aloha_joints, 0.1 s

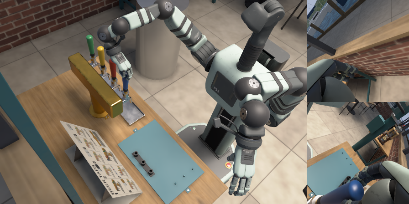R joints 149 36 23 74 53 -84 -145, 466 -311 379, 0 0 -100, -13 99 0, 25, tips 12 19 104, 20 58 106, 6 57 105, -8 34 54. L joints 165 5 18 70 75 -47 -14, 497 300 543, 1 0 -100, -66 -75 -1, 81, tips 13 10 103, 18 -89 104, 3 -89 105, -11 -90 102. Torso joints 691. Base. Camera 862 337 1237, -39 -43 -81, -80 60 7
[2.885, 0.085, 0.313, 1.230, 1.309, -0.812, -0.244, 1.00, 0.013, 0.010, 0.103, 0.018, -0.089, 0.104, 0.003, -0.089, 0.105, -0.011, -0.090, 0.102, 2.604, 0.626, 0.397, 1.286, 0.925, -1.467, -2.536, 0.32, 0.012, 0.019, 0.104, 0.020, 0.058, 0.106, 0.006, 0.057, 0.105, -0.008, 0.034, 0.054, 0.691, 0.000, 0.000, 0.000]

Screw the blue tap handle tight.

[2.888, 0.085, 0.314, 1.232, 1.310, -0.812, -0.243, 1.00, 0.013, 0.010, 0.103, 0.018, -0.089, 0.104, 0.003, -0.089, 0.105, -0.011, -0.090, 0.102, 2.617, 0.685, 0.465, 1.316, 0.974, -1.385, -2.462, 0.13, 0.013, 0.031, 0.102, 0.019, 0.050, 0.104, 0.006, 0.052, 0.103, -0.008, 0.034, 0.052, 0.691, 0.000, 0.000, 0.000]
